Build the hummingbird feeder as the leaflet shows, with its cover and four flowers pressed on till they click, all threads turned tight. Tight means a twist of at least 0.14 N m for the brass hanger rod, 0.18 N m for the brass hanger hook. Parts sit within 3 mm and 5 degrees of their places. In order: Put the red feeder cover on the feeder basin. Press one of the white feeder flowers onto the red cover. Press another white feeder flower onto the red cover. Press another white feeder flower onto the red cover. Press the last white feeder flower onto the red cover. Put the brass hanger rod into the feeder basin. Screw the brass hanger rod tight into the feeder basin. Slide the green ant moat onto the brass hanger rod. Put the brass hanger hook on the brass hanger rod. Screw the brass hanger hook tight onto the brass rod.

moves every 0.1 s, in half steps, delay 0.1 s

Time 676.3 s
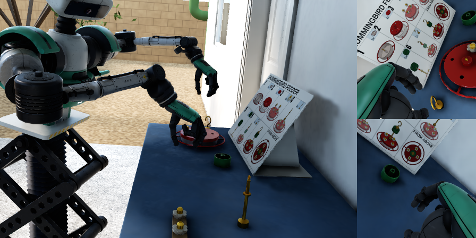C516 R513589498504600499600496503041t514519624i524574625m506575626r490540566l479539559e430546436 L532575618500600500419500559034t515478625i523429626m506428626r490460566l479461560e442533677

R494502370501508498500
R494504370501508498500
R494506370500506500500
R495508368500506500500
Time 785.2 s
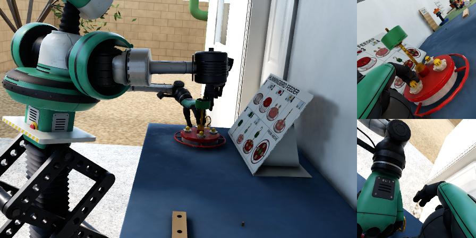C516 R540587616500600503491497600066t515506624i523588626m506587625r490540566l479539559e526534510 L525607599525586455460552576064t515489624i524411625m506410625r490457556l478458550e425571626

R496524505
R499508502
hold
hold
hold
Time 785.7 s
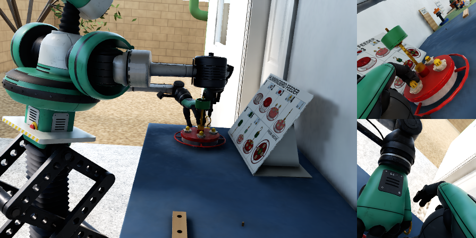C516 R539593618499600503484497599066t515506624i523588626m506587625r490540566l479539559e526538512 L525607599525586455460552576064t515489624i524411625m506410625r490457556l478458550e425571626

hold
hold
hold
hold
hold
hold
hold
Lt500491499
hold
hold
hold
Lt501491500
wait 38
L500510500500500500500t501492499i498508500m501508500
L500508500498500499500t501496500i499503500m501504500
L500504500t500501500i500499500m500499500
L500500500i500499500
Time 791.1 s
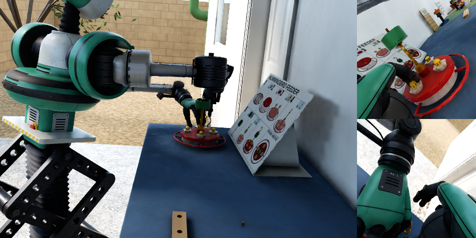C516 R539593618499600503484497599066t515506624i523588626m506587625r490540566l479539559e526538512 L525607599526585454461553575064t515489624i524411625m506410625r490457556l478458550e425572626

L500490500503496497500t500502500i500498500m500498500
L497476500505492491500t500502500i499498500m500498500
L494462498508486485500t500504500i499496500m500496500
L491456498510482485500t500512500i500492500m500491500r500502504l500502504
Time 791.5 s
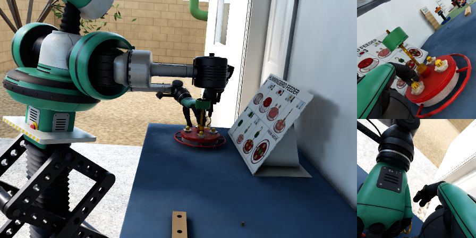C516 R540593618499600503484497599066t515506624i523588626m506587625r490540566l479539559e526538512 L525605599530585457460552575069t515492624i524408625m506408625r490457556l478458550e422573628

L480458499506478490500t500513500i500492500m500491500r500501504l500501503
L466462497502472494500i500496500m500495500r500502507l501502505
L447472485497462503500m500501500l501501502e411506553
L433480468492456509500r500500504l500500502e407494554
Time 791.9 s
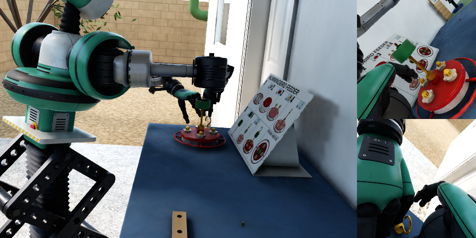C516 R540593618499600503484497599066t515506624i523588626m506587625r490540566l479539559e526538512 L522596599542585468451551570091t515505624i524400625m506399625r490459560l478460554e409577636

L439492455489454509500r500500502l500500502e425492538
L457500446488458508500r500500502e453508512
L475502444489460506500l500500502e476536482
L492506445490458505500r500500501l500500502e497562455
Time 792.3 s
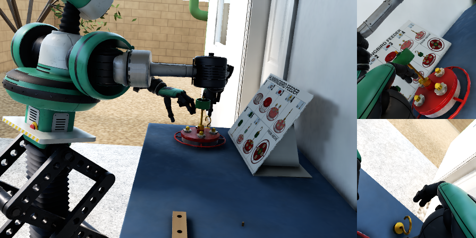C516 R539593618499600503484497599066t515506624i523588626m506587625r490540566l479539559e526538512 L509594591546586477428551547090t515506624i524400625m506401625r490459565l478460557e393577644

L507504456493462502500
L515504471496474502500
L516502485499484502500
L510502495l501501501
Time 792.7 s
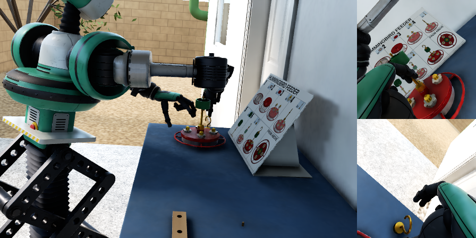C516 R539593618499600503484497599066t515506624i523588626m506587625r490540566l479539559e526538512 L510595582549586485418551525090t515506624i524400625m506401625r490460566l478460559e394589634

Lm501499500
hold
hold
L501498498
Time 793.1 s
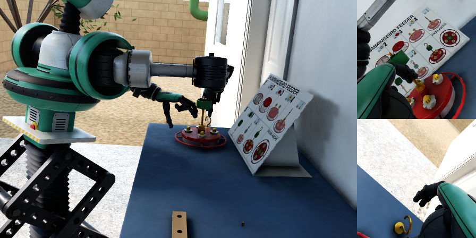C516 R539593618499600503484497599066t515506624i523588626m506587625r490540566l479539559e526538512 L511595582549586486417551522090t515506624i524400625m507401625r490460566l479461560e395590632

Lm500499500
hold
hold
R506510500500506500500t500504500i500498500m501496500 L498512499t500495500i500505500m500504500
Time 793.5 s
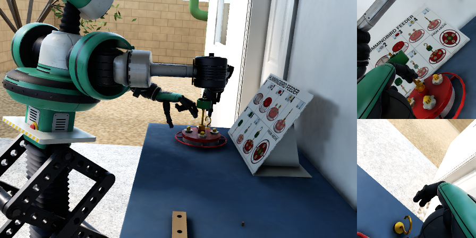C516 R539593618499600503484497599066t515506624i523588626m506587625r490540566l479539559e526538512 L511595581549586486417551522090t515506624i524400625m507401625r490460566l479461560e396590632

R510522498500510500500t500505500i500497500m501495500 L498524499501502498500t500494500i500506500m500505500
R508536497501510498500t500505500i500497500m500495500 L498534499t500494500i500506500
R505546497501506498500t500505500i500496500m500495500 L498536499t500494500i500506500m500505500
R501550498500504500500t500504500m500495500e499512504 L498532499t500494500i500506500m500505500
